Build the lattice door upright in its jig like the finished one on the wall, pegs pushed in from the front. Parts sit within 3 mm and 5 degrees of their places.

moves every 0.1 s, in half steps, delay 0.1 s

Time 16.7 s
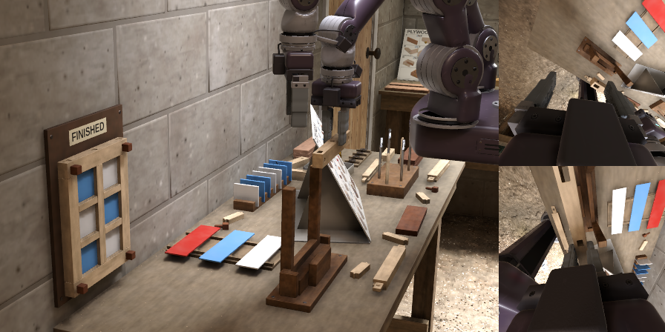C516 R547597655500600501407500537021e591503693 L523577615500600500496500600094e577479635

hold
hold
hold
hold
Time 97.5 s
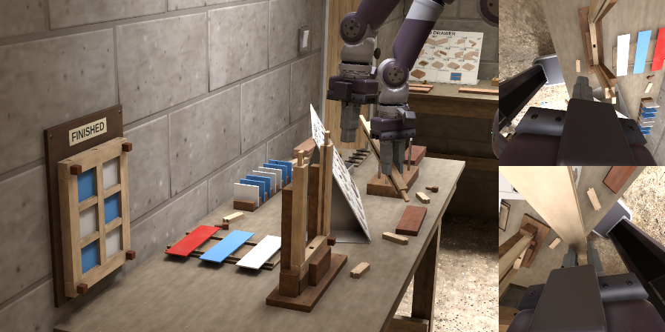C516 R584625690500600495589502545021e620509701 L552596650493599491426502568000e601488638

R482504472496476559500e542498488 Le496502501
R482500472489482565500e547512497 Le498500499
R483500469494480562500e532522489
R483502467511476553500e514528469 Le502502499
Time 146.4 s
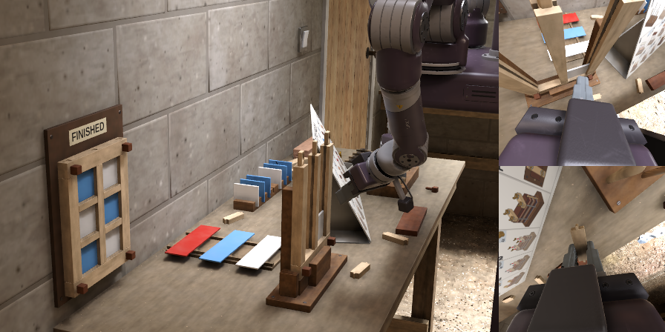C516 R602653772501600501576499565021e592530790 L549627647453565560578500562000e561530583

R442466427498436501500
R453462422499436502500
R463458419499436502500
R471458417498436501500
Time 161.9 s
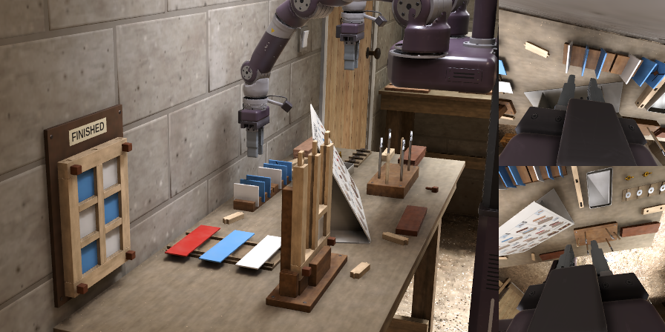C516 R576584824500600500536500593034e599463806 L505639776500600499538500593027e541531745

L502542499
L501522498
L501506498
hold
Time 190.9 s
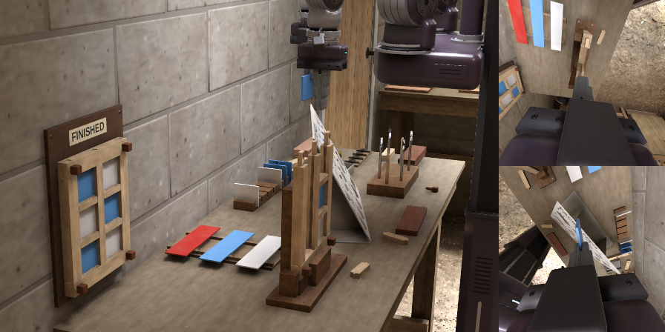C516 R538575725501600501414500551004e579469750 L538579653499600498593500463000e563459672

R473490404498480501500
R479492423496484501500
R488494456
R498496484
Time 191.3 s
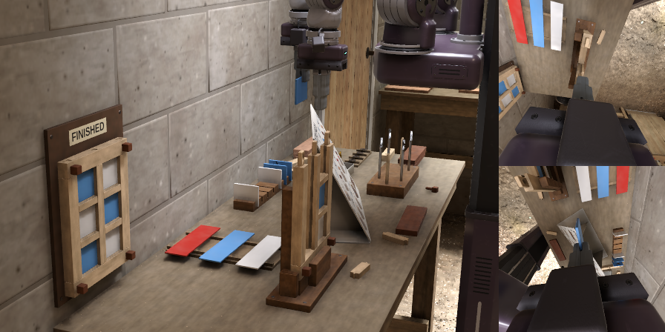C516 R532573704501600501407500538004e576476740 L538579653499600498593500463000e563459672

R502498499
hold
hold
hold
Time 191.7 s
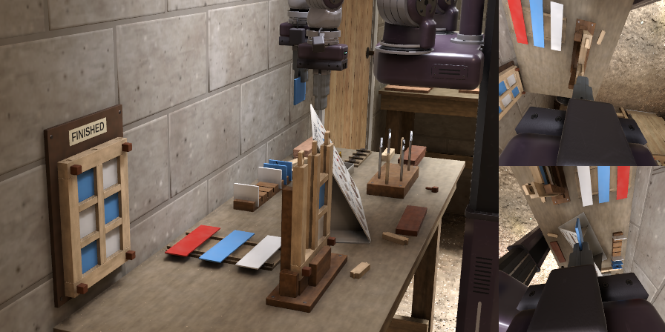C516 R531572702500600500407500537004e576477739 L538579653499600498593500463000e563459672

B499503500
B495510500
B490521500
B484532500
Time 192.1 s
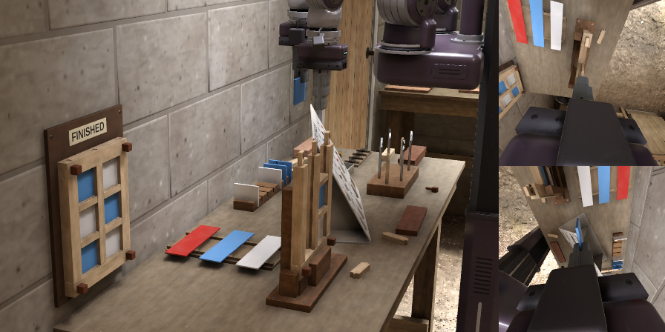C516 R531572701500600500407501537004e576477737 L538579652499600498593500463000e563459670

B480541500
B476549499
B474554499
B472557500
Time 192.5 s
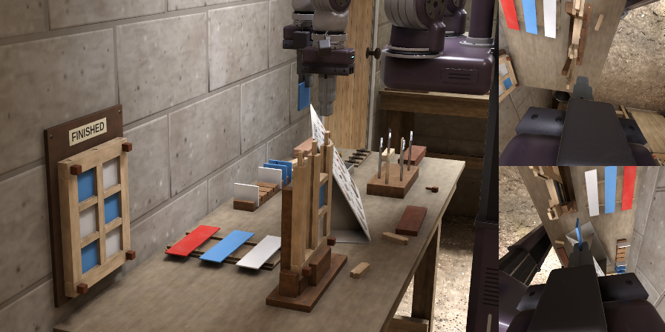C516 R533572682500600500407500537004e577477719 L540579633499600498593500463000e565459652

B471557500
B473554499
B476550499
B479544500
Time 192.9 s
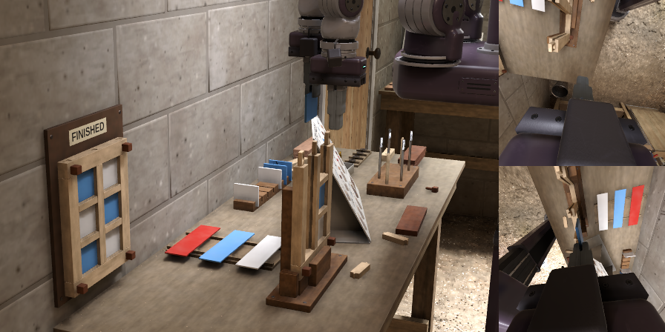C516 R535572654500600500407500537004e579477692 L542579605499600498593500463000e567459625

B482537500
B487526500
B492515500
hold
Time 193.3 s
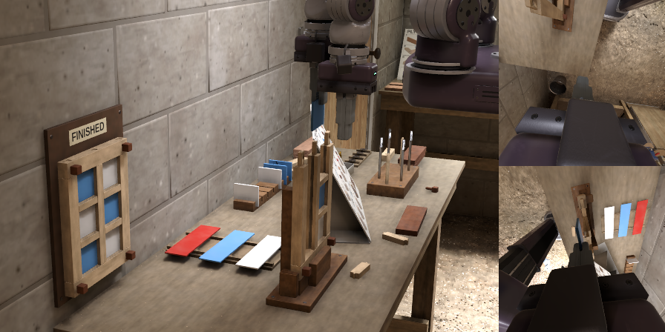C516 R536572636500600500407500537004e581477674 L543579587499600498593500463000e568459608

hold
hold
hold
hold
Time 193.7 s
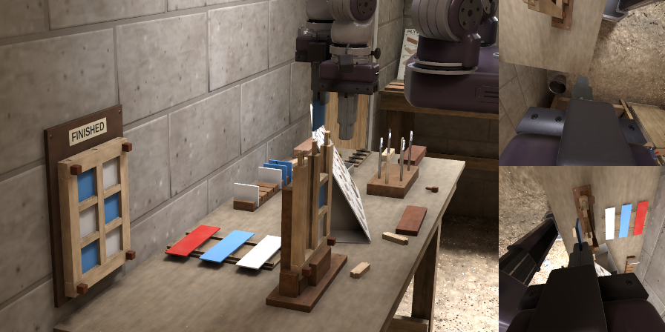C516 R537572637500600500407500537004e581477673 L544579588499600498593500463000e569459606

hold
hold
hold
hold
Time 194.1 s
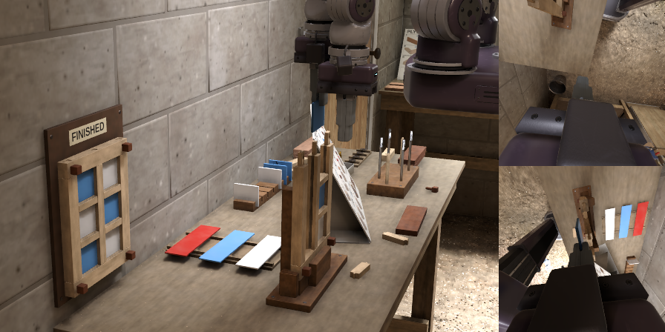C516 R536572635500600500407500537004e581477673 L543579586499600498593500463000e568459606

hold
hold
Le495498495
hold
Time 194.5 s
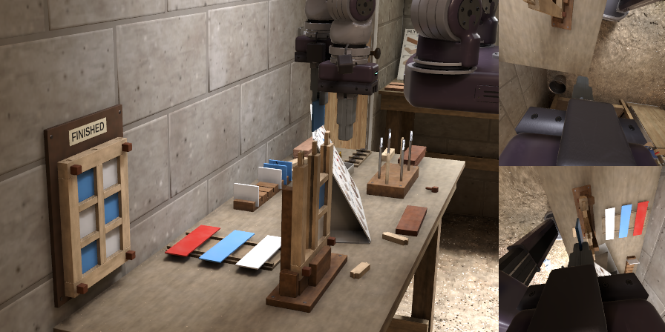C516 R536572636500600500407500537004e581477673 L543579587499600498593500463000e568459606

R508506498 L504508507503500497500
R529526492500496500500 L509532525512498484500
R538544487 L514562542516496475500
R517550493 L512590553511492480500
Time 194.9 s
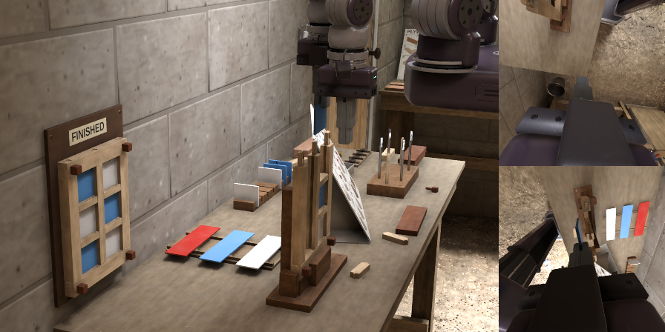C516 R539575635500600500407500536004e581478671 L544582589504600502593497463000e564461604

R491546505500502500500 L512608559502488491500
R473530514 L512616565497486497500
R471514516 L512604557496484499500
R482502511 L509566539501482502500
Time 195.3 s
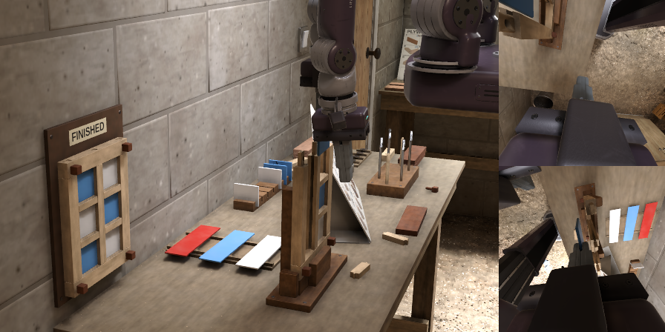C516 R538584634501600501407500537004e578483669 L546605600515599507595488470000e545479601

L505534526510478506500
L503518518515478508500
L505518517515478508500e509522479
Re500504500 L501522520517472508500e355540388
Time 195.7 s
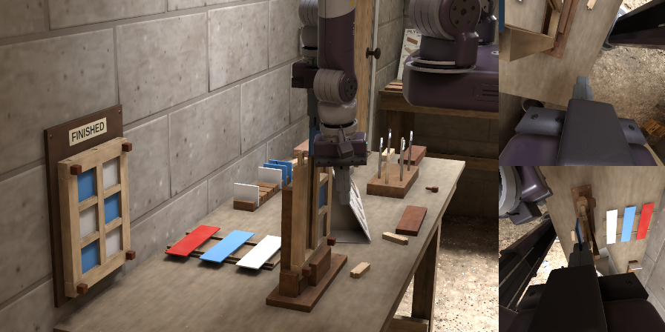C516 R536585636500600500407500537004e577484670 L547615607511598514598491484000e548490603

L496532524528458511500e557546482
Re505508503 L494542537539440520500e629572502
L497536542542434524500
Re497494497 L499530540539440520500e541570468
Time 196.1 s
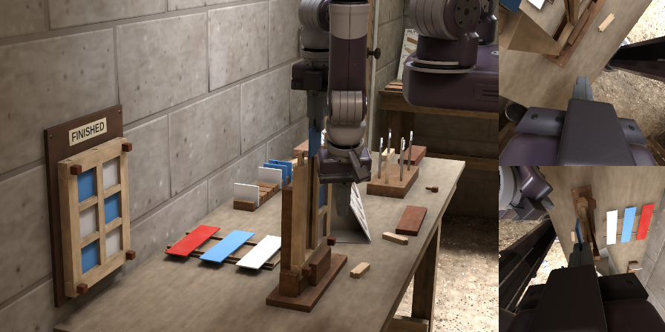C516 R535586635501600500407500536004e577485670 L546622612499594534599497511000e556499599

L494538539539442520500e510576452
Re495496495 L484542540536444525500e503586449
Re493490491 L480548547532452533500e496598455
Re492490492 L481546553518464536500e489594474
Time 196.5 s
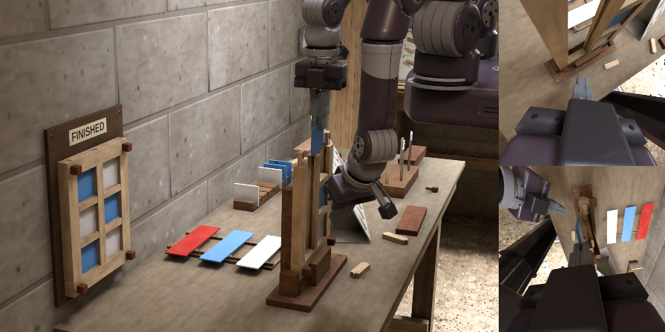C516 R536585636500600500407500537004e578486671 L543630619476579556587492549000e562516592

Re494494493 L486538556499476534500e480566503
Re495494495 L492524548e478536517
Re495494495 L497518542e478526518
Re494496493 L495520543e478528517
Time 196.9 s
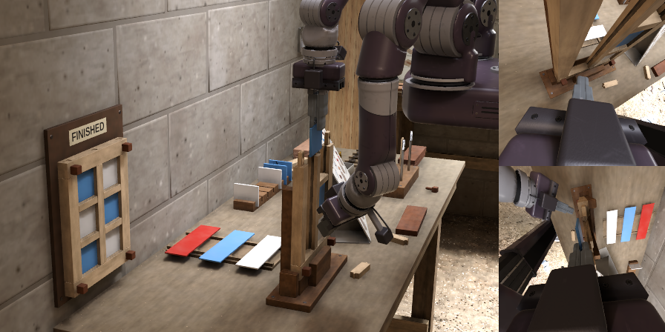C516 R536585636500600500407500537004e578485670 L539636624467568565581485556000e561527589

Re494496493 L492522539e476528517
Re494496493 Le476528517
Re495494495 Le476528517
Re495494495 Le476528519
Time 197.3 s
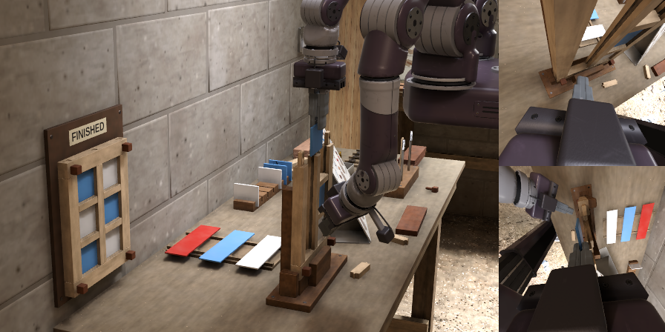C516 R536585636500600500407500537004e578485670 L539636624467568565581485556000e561527589

Re495494495 Le476528519
L502498501500500500500
hold
hold
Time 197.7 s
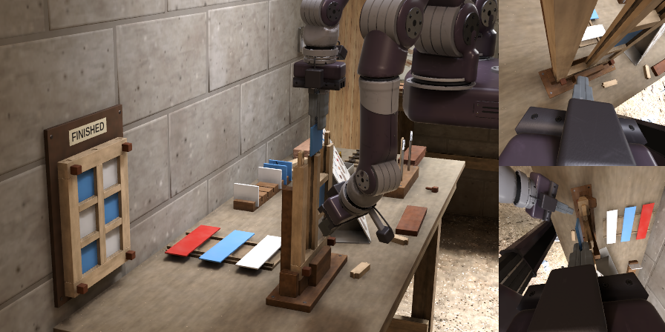C516 R536585636500600500407500537004e578485670 L539636624468568565581485556000e561527589

hold
hold
R519494495e499500498 L508492483492512488500e478478489
R532490489e509494495 L517484462486524473500e458456483
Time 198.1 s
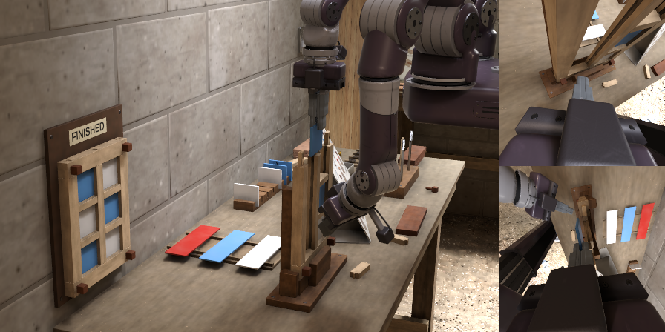C516 R536585636500600500407500537004e578485670 L539636624468568565581485556000e561527589

R509496495 L520482453482536464500
R482504509 L522482452480546458500
R478506512 L525484454477556454500
R489502507 L525486454473562454500
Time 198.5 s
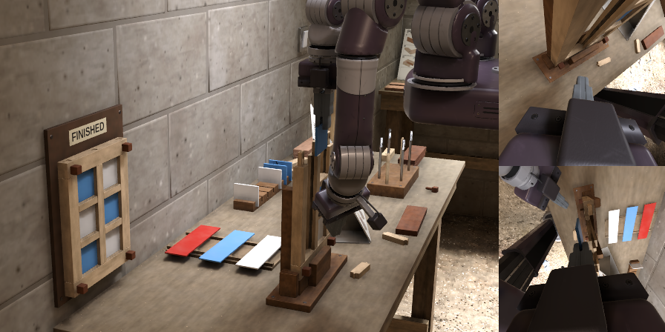C516 R537584635500600500407500537004e578485670 L543632615501580560588470538000e550518587

L528486453467566457500
L530486452464564466500
L533492460462544492500
L529500471464524520500
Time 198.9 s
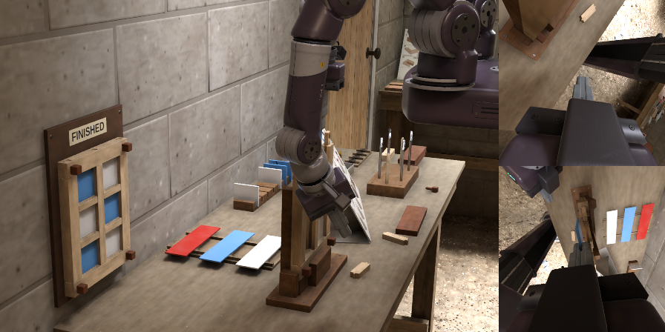C516 R535585635500600500407500537004e578485670 L548630605546583530586449508000e537515595

L526508489469512544500
L519512507473506553500
L508508521490498538500
L500502521503492520500
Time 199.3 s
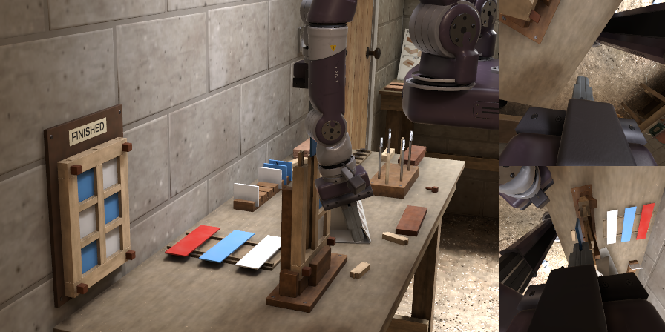C516 R536585635500600500407500537004e578485670 L553632601525597505596474507000e545507602

L494500510509488510500
L496502509512488507500
L500506516514488506500
L501502518513486509500
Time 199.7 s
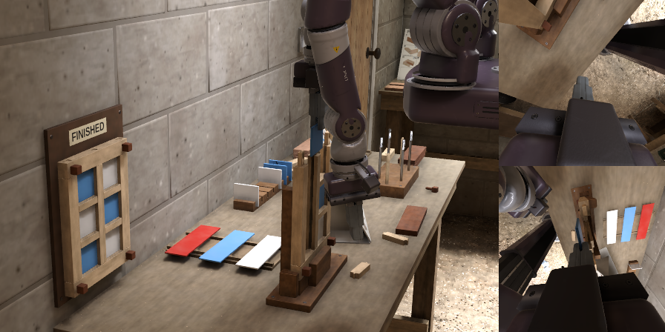C516 R536585635500600500407500537004e578486670 L553632605514598511598484513000e535507594

L503500518511486509500
L498500523519478516500
L485502537534462526500
L473504547546452533500
